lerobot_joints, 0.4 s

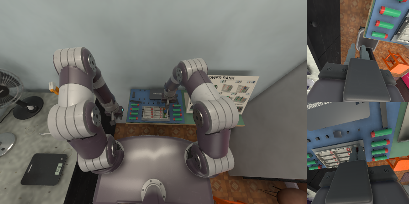R joints -15 37 41 81 0 20 16, 438 -86 952, 1 0 -100, 0 -100 0, 6. L joints 12 22 42 115 4 1 -15, 315 242 985, 0 0 -100, 0 -100 0, 19. Torso joints 868. Base. Camera 10 3 1727, 50 1 -86, 3 -100 0
{"right_j1.pos": -15.3, "right_j2.pos": 37.1, "right_j3.pos": 40.7, "right_j4.pos": 81.3, "right_j5.pos": -0.1, "right_j6.pos": 20.3, "right_j7.pos": 15.6, "right_grip.pos": 7, "left_j1.pos": 11.9, "left_j2.pos": 21.6, "left_j3.pos": 41.7, "left_j4.pos": 115.1, "left_j5.pos": 3.5, "left_j6.pos": 1.3, "left_j7.pos": -15.2, "left_grip.pos": 20, "t1.pos": 867.6, "forward.pos": 0.0, "left.pos": 0.0, "turn_left.pos": 0.0}

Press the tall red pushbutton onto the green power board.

{"right_j1.pos": -20.3, "right_j2.pos": 30.1, "right_j3.pos": 45.7, "right_j4.pos": 90.5, "right_j5.pos": 0.7, "right_j6.pos": 13.7, "right_j7.pos": 19.5, "right_grip.pos": 8, "left_j1.pos": 11.8, "left_j2.pos": 21.8, "left_j3.pos": 41.5, "left_j4.pos": 115.0, "left_j5.pos": 3.4, "left_j6.pos": 1.4, "left_j7.pos": -15.0, "left_grip.pos": 20, "t1.pos": 867.5, "forward.pos": 0.1, "left.pos": -0.2, "turn_left.pos": 0.0}
